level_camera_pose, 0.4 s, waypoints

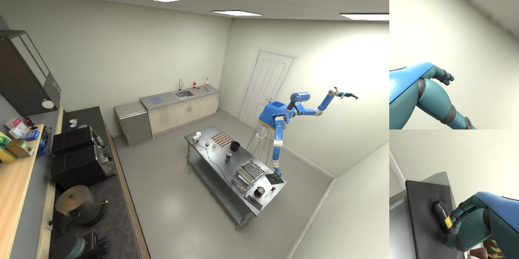R 1194 1535 951, -36 83 -43, 61 -14 -78, 25, tips 15 25 124, 22 65 126, 4 63 126. L 1813 543 1386, -49 14 -86, -80 32 50, 96, tips 15 12 123, 21 -106 124, 4 -106 125. Base. Camera 2400, 4 63 78, 100 -6 0
R798884488464583457561486422025t500500500i500500500m500500500 L953636597451514414420532550096t500500500i500500500m500500500 B500500500

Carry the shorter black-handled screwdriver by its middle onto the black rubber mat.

R798882488464583457561486422037t500495500i500509500m500511500
